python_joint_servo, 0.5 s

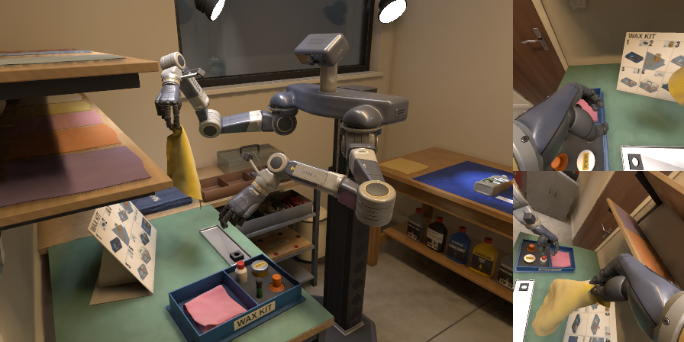R joints 27 94 -27 61 79 -107 -24, 560 -169 1297, 5 9 -99, 53 84 11, 0, tips 15 39 126, 25 50 126, 2 49 126, -10 43 56, -22 42 51. L joints 48 76 -90 117 40 -69 102, 501 79 1032, 15 -48 -86, -95 -31 1, 32, tips 15 -23 124, 24 -70 126, 7 -70 125, -10 -40 66, -21 -39 60. Torso joints 618. Base. Camera 955 988 1576, -49 -80 -35, -85 53 -3
right.servo_j([0.464, 1.638, -0.466, 1.070, 1.385, -1.873, -0.417])
right.gripper.move(0.000)
right.move_thumb(0.015, 0.039, 0.126)
right.move_index(0.025, 0.050, 0.126)
right.move_middle(0.002, 0.049, 0.126)
right.move_ring(-0.010, 0.043, 0.056)
right.move_little(-0.022, 0.042, 0.051)
left.servo_j([0.830, 1.333, -1.565, 2.036, 0.697, -1.204, 1.782])
left.gripper.move(0.032)
left.move_thumb(0.015, -0.023, 0.124)
left.move_index(0.024, -0.070, 0.126)
left.move_middle(0.007, -0.070, 0.125)
left.move_ring(-0.010, -0.040, 0.066)
left.move_little(-0.021, -0.039, 0.060)
torso.move(0.618)
base.move(0.000, 0.000, 0.000)

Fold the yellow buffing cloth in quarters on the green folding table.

right.servo_j([0.466, 1.663, -0.433, 1.035, 1.371, -1.897, -0.443])
right.move_thumb(0.018, 0.066, 0.115)
right.move_index(0.020, 0.038, 0.121)
right.move_middle(0.005, 0.038, 0.120)
right.move_ring(-0.011, 0.043, 0.056)
right.move_little(-0.021, 0.041, 0.051)
left.servo_j([0.863, 1.221, -1.571, 2.009, 0.677, -1.001, 1.779])
left.gripper.move(0.044)
left.move_thumb(0.015, -0.017, 0.124)
left.move_index(0.024, -0.076, 0.126)
left.move_middle(0.007, -0.077, 0.125)
left.move_little(-0.021, -0.039, 0.059)
torso.move(0.617)
